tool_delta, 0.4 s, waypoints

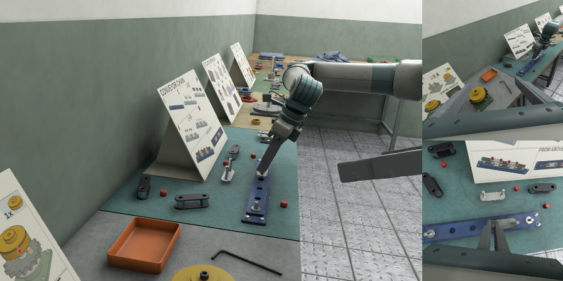R 176 433 1044, -32 93 16, 45 0 89, 9. L 224 183 470, -67 44 60, 71 12 69, 128. Base. Camera 488, 2 32 95, 100 -6 0

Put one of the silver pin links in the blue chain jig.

R498500506499500499491 L500500500 B500500500
